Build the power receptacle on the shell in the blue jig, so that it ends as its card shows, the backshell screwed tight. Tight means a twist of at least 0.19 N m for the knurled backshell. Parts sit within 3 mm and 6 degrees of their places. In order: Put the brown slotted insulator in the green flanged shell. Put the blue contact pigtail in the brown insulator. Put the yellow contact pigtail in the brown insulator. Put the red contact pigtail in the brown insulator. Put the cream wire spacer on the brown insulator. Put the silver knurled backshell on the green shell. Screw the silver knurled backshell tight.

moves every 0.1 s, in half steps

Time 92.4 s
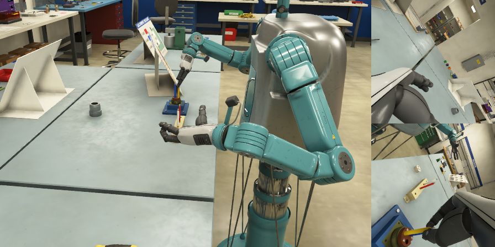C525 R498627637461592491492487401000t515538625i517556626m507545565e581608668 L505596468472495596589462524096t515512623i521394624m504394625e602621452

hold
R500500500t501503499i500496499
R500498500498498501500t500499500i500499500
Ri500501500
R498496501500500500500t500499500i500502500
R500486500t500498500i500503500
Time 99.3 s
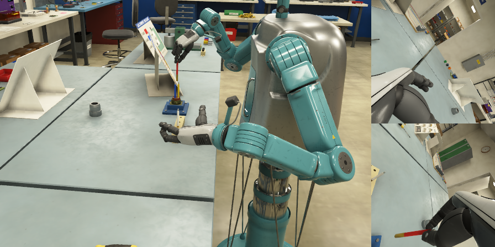C525 R496595624466592519427487433000t515535625i516553626m506545565e564604667 L505596468472495596589462524096t515512623i521394624m504394625e602621452

R491496560500538500500
R493500559500536500500
R493516554500534500500
R493536546502528499500
R496554529502518499500
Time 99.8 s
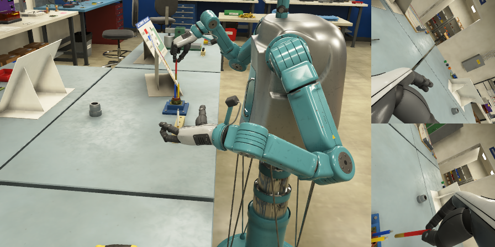C525 R494600638473592528411487457000t515535625i516553626m506545565e570604669 L505596468472495596589462524096t515512623i521394624m504394625e602621452

R499564512e544536481
R501568502
R501566497
R501554497
R500538500
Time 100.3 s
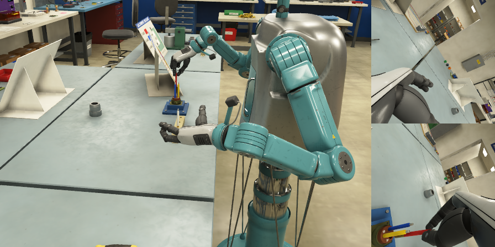C525 R494616639473592529410487458000t515535625i516553626m506545565e581612665 L505596468472495596589462524096t515512623i521394624m504394625e602621452

R500520500
hold
hold
hold
R499502498
R497506499
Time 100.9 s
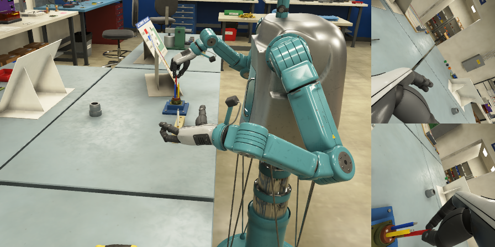C525 R494618639473592529410487458000t515535625i516553626m506545565e582613664 L505596468472495596589462524096t515512623i521394624m504394625e602621452

R497510499
R498510501
R500510500
R500510500
hold
